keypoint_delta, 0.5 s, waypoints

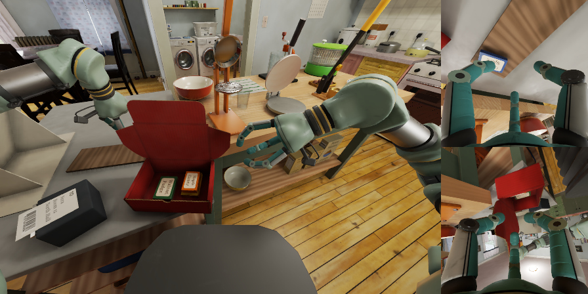R 70 265 275, -77 63 11, -52 -53 -66, 39, tips 0 -28 147, 24 14 147, -24 14 147. L -345 317 452, -6 97 24, -99 -8 8, 74, tips 0 45 146, 39 -23 146, -39 -22 146. Base. Head 0 42. Camera 1285, 0 67 74, 100 0 0

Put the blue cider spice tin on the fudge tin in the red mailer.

R501500500502502503497497497t500500500i500500500m500500500 L565501519502504500512495510t500500500i500500500m500500500 B500500500
